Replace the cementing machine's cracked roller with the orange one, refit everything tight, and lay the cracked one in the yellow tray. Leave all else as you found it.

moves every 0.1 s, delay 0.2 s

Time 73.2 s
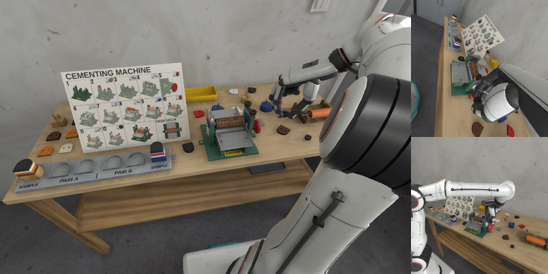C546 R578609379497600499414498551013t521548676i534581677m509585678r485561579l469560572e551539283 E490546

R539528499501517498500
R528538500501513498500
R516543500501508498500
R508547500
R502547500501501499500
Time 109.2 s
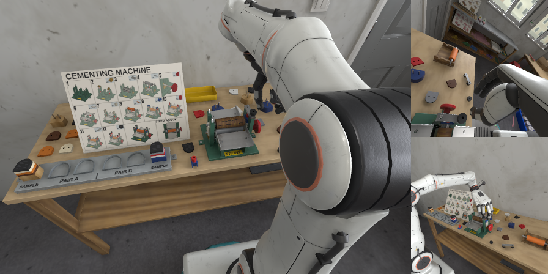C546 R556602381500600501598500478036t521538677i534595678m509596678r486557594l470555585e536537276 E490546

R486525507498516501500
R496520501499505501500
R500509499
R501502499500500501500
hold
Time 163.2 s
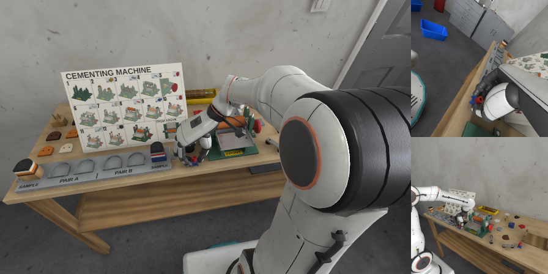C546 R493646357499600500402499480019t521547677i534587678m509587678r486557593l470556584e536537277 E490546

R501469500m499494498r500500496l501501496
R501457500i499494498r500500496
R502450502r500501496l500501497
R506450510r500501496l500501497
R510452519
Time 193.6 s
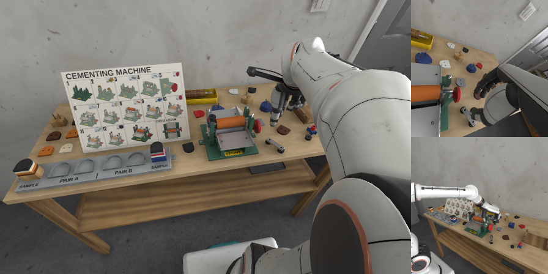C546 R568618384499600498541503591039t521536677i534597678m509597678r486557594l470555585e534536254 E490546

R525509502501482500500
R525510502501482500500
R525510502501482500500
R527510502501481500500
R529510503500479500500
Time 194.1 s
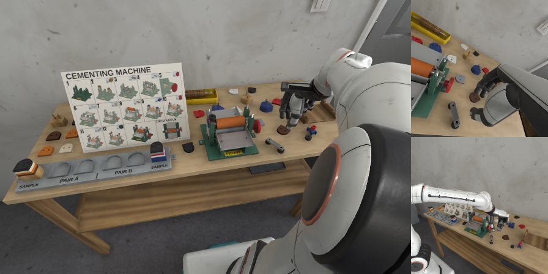C546 R581623385499600499507501600039t521536677i534597678m509597678r486557594l470555585e536536263 E490546

R531512503500477500500
R533514502500475500500
R537517502500472500500
R537519503500472500500
R530521503500477500500
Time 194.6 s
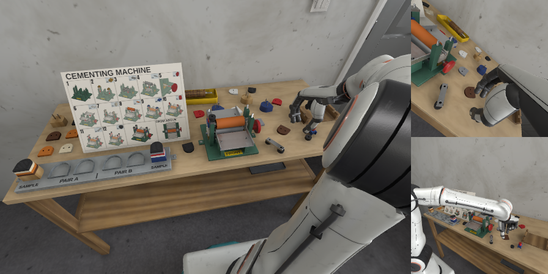C546 R597629387499600500466500594039t521536677i534597678m509597678r486557594l470555585e550538280 E490546

R519518501499485500500
R509510500499493500500
hold
hold
hold
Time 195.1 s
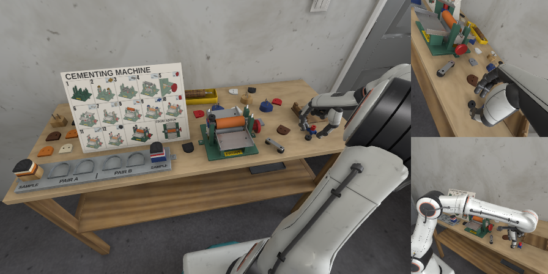C546 R610638388499600500435499576039t521536677i534597678m509597678r486557594l470555585e566546294 E490546

hold
hold
hold
R498499499
hold
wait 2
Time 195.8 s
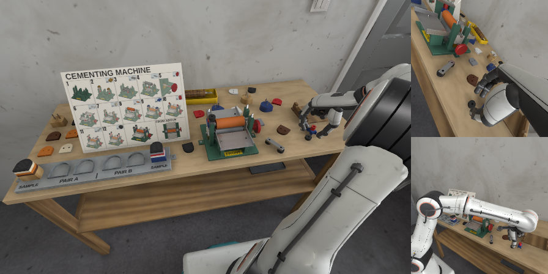C546 R610638388499600500435499576039t521536677i534597678m509597678r486557594l470555585e566546294 E490546

R500508500
R501518500
R501522500
R500518500
R499509499
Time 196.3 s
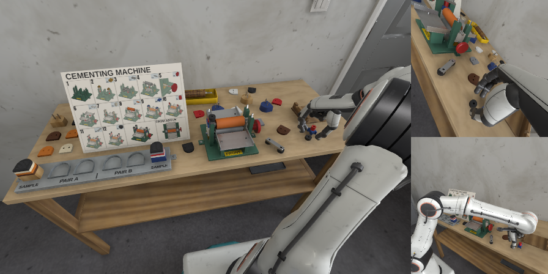C546 R610641388499600500435500576039t521536677i534597678m509597678r486557594l470555585e567547295 E490546

R499502499
hold
hold
Rt500503500i500498500m500498500
Rt500506500i500496500m500496500
Rm500496500
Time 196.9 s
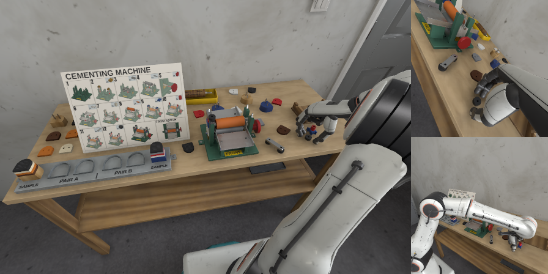C546 R610647388499600500435499576039t521536677i534597678m509597678r486557594l470555585e568548296 E490546

Rt500505500i500496500m500496500
Rt500504500i500496500m500496500
Rt500504500i500496500m500496500
Rt500504500i500496500m500496500
Rt500505500i500496500m500496500
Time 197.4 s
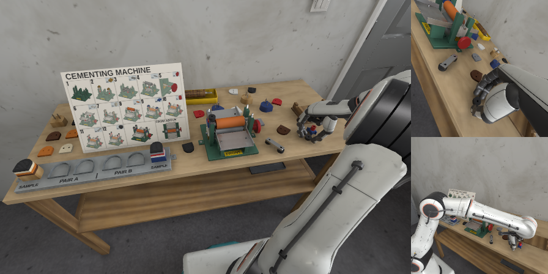C546 R610646388499600500435499576024t521544677i534590678m509590678r486557594l470555585e568548296 E490546

Rt500505500i500496500m500496500
Rt500500499i500499500m499500500
Rt501511497i499496499m499496498r500501498l500501499
Rt502523492i498491496m499490495r500500496l501500496
R499497499t503531489i498486495m500486494r500500496l501501496
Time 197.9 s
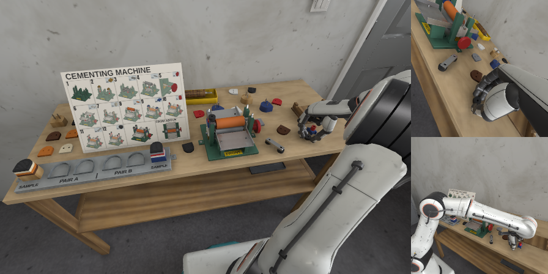C546 R610646388499600500435499576018t521547677i534587678m509587678r486557594l470555585e568548296 E490546

R499484499t502528489m500486494r500500496l501501496
R499467500r500500496l501501496
R499454499m499485494r500501496
R496448499500499500500r500501496l500501497
R488446500500495500500t501525490r500501496l500501497
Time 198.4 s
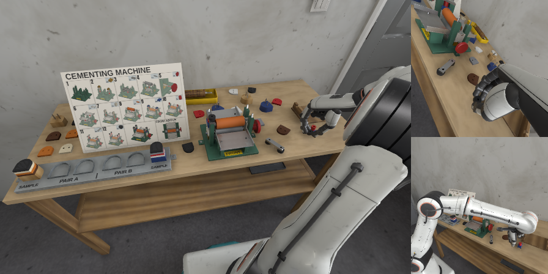C546 R610637388499600500435499576012t522552675i534585677m509586677r486557587l470557578e567547295 E490546

R477451501499491500500
R464464501499486500500m500484493r500501496l500501497
R453475501499482501500
R447485501499480501500
R445490501499479501500r499502499l500501499
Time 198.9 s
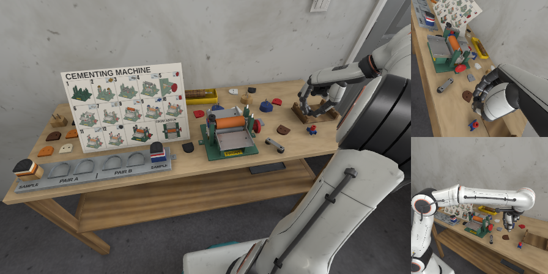C546 R598613389500600501424499564011t522553675i534584677m508587678r486558581l469558574e561544292 E490546

R444493501499479501500
R443493502499478501500
R444494501499478501500t500524491r500502499
R445494501499479501500
R445493501499479502500
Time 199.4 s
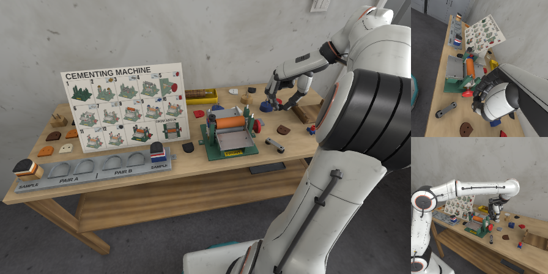C546 R569608390501600501405500530011t522553675i534584677m508587678r485560580l469559572e553542293 E490546

R443493502499478502500
R444494502499479501500
R443494501499479501500
R444493501500478501500
R445494501500478501500
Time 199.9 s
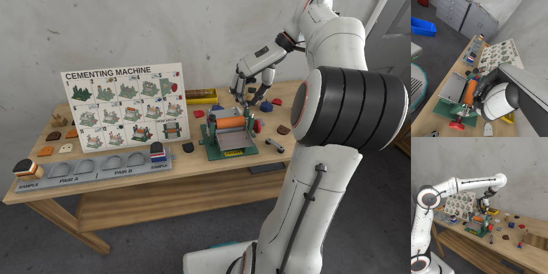C546 R540605390501600500400501491011t522552675i534584677m508587678r486561579l469559572e547543298 E490546

R446497501499479501500
R450502501499481501500
R461510501499486502500
R475515500500491502500
R490511500500496501500m500483492
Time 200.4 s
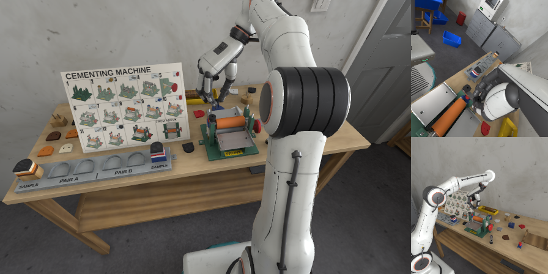C546 R512604391500600500411500454012t522552675i534584677m508587678r486561579l469559572e539547307 E490546

R497503499
R501499499500500501500
hold
hold
hold
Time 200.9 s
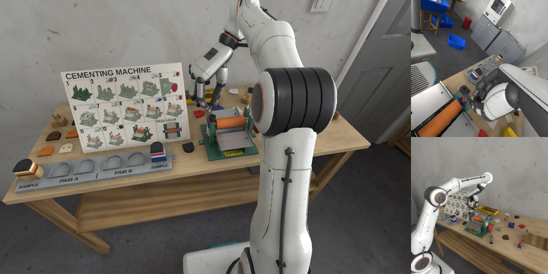C546 R507608391499600499414499449012t522552676i534583677m509587678r486561579l469559572e536548310 E490546

hold
R501500499
R502500499
hold
hold
hold
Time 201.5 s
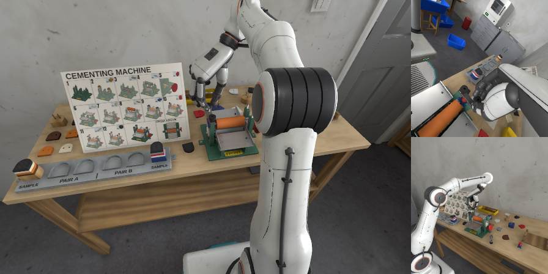C546 R507608391499600499414499449012t522552676i534584677m509586678r486561579l469559572e536548309 E490546

R502502500
R503505501
R502507500
R501507499
Rt499525490
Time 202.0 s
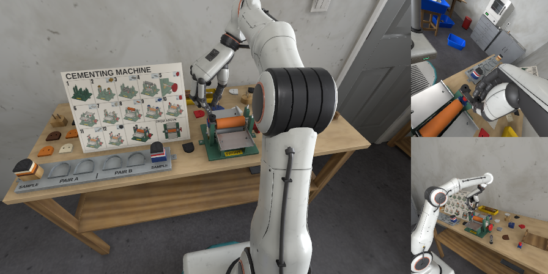C546 R508609392499600499414499449012t522551676i534584677m509586677r486561579l469559572e537548310 E490546

hold
hold
R501500499500516500500
R501500498500532500500
R501500498501540500500
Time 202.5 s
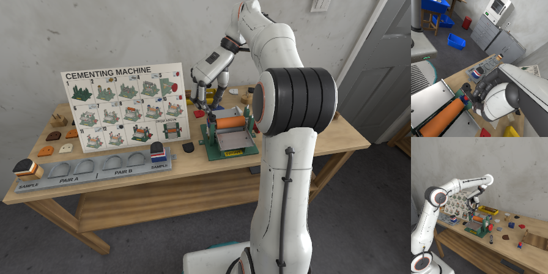C546 R508611392499600499414499449013t521551676i534584677m509586677r486561579l469559572e537548310 E490546

R501500498501544500500
R501500498502545500500
R501500498502544500500t502527490i497489496
R501500498502542500500
R501500498502538500500
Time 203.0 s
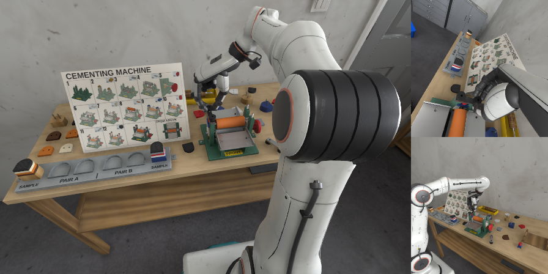C546 R508611391500600497402500518013t520550676i534584677m509586677r486561579l469559572e538539289 E490546

R501500498503534499500
R501500498502531499500
R501500499502529499500
R501500499501527499500
R501500499501526499500
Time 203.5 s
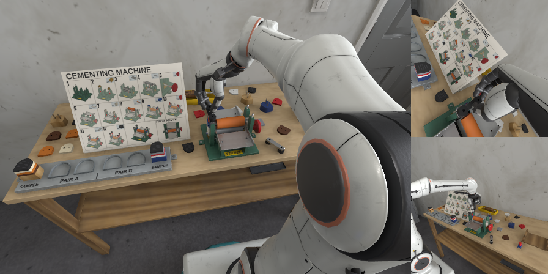C546 R508611391499600498436501577013t521550676i534584677m509586677r486561579l469559572e538536267 E490546

R501500499501525499500
R501500499501525499500
R501501499500525499500
R501500499500525499500
R501500499500526499500
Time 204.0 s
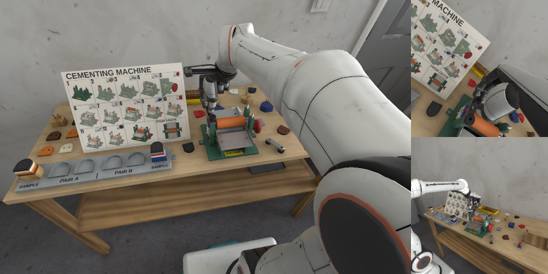C546 R507611391498600499480501598013t521550676i534584677m509586677r486561579l469559572e539536258 E490546

R501501499500529499500
R501500499499530499500
R501500500499533499500
R501501500499540500500
R501500500499546500500
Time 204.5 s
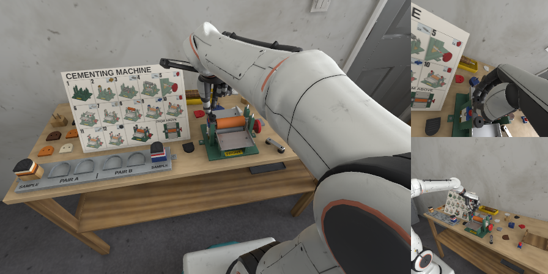C546 R507611391498600500531501595013t521551676i534585677m509586677r486561579l469559572e539536261 E490546

R501500501498548499500
R501500501498548499500
R501500501498547500500
R501500501497545500500
R501500501497543500500
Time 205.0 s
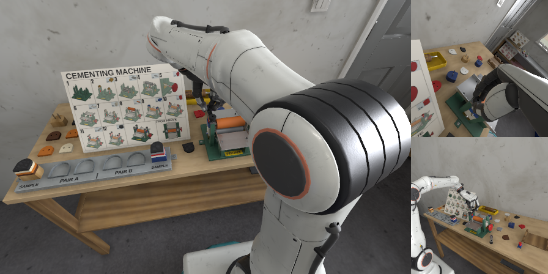C546 R507611391499600501591500540013t522550676i534584677m509585677r486561579l469559572e529538281 E490546

R501500500498540500500
R501497500499525501500
R501495499
R501495499
R501495499
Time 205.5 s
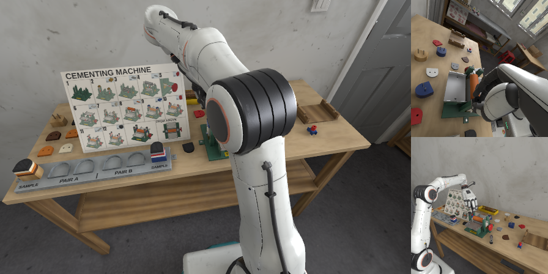C546 R507611391500600501596500471013t521550676i534584677m509585677r486561579l469559572e519546302 E490546

R501495499499500500500
hold
hold
R501497498t500520493i498491497m500489495
R501500499t500507498i499497499m500496498
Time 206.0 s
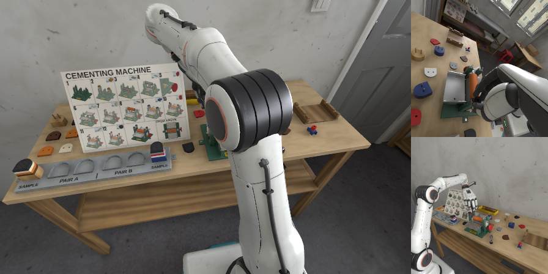C546 R507611391500600499595500470013t521550676i534584677m509585677r486561579l469559572e519547303 E490546

R501500499t500499500i500501500m500501500
Rt500499500i500501500m500501500
Rt500499500i500502500m500502500
Rt500498500i500502500m500502500
R501499499t500493500i500506500m500506500r500499502l500499502
R502495499t500489500i500512500m500511500
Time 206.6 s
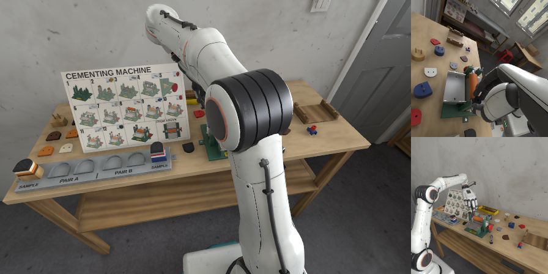C546 R507611392500600499595500470018t521547676i534587677m509588677r486561579l469559572e519547304 E490546

R505482499t500491500i500509500m500508500r500497508l501497507
R511469499500499501500i500503500m500503500r500498505l501499504
R526470500500497501500t500499500i500499501r500496506l501498507
R541480502500495500500r500497505l501499506
R550495503500494500500
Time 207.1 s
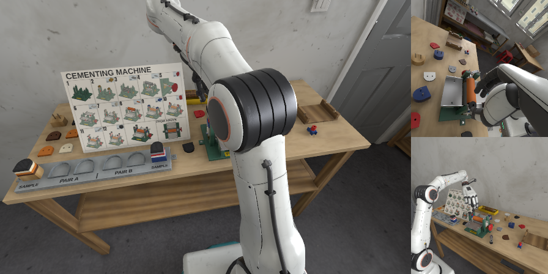C546 R510602392499600499596501471039t521537676i534597677m509597677r486558586l469557578e520547303 E490546

R552507502500493499500r500500503
R552514502500493499500r500501502
R552515502501494499500r500501502l500500501
R552514502501494499500r500501502
R552515502501494499500
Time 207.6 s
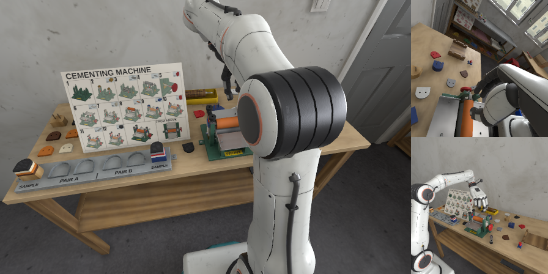C546 R536604394498600498599501483038t521537677i534596678m509597677r486556592l470556584e529542296 E490546

R551515502501494499500
R552515502501494499500
R552514502501494499500
R552514502501494499500
R552515502501494499500
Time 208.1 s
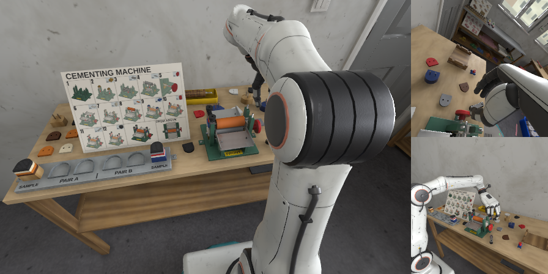C546 R564612396498600498600502495038t521537677i534596678m509597677r486557594l469556585e536539290 E490546

R552516502502494499500
R551515503502494499500
R551515503501494498500
R551515503501494498500
R549516502501494499500
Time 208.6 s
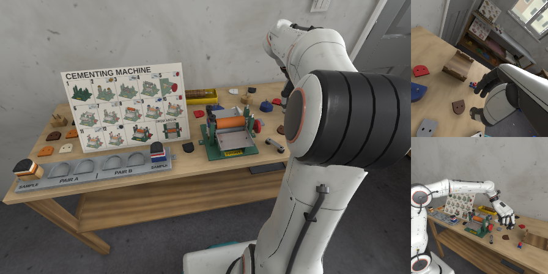C546 R591620397498600499600502506038t521537677i534596678m509597677r486557594l469556585e541539289 E490546

R548519502501494499500
R542523502502495499500
R529524501502497499500
R517523500
R507515500501499498500
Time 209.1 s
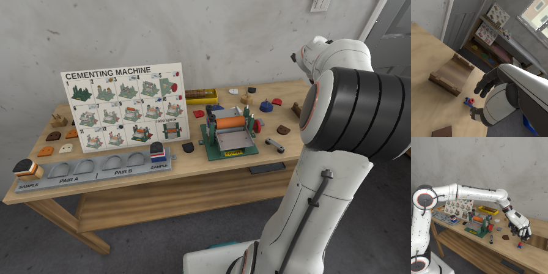C546 R616631399497600499598503517038t521537676i534596678m509597677r486557594l469556585e548542294 E490546

hold
hold
hold
hold
hold
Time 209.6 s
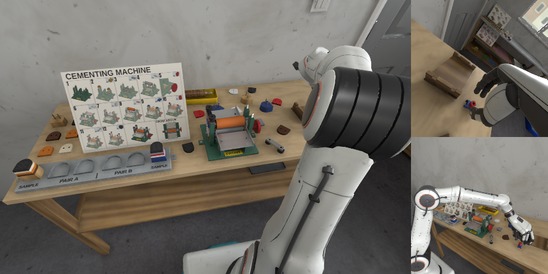C546 R619636399499600500598501518038t521537676i534596678m509597677r486557594l469556585e550542296 E490546

R499499499
R498499499
hold
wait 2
R500507499
R500515499500499500500
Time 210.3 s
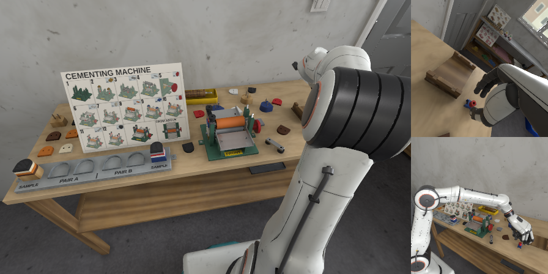C546 R618636399499600500598501518038t521537677i534596678m509597677r486557594l469556585e550542296 E490546

R500519498
R500516498501499500500
R499515499
R499513499
R499508499
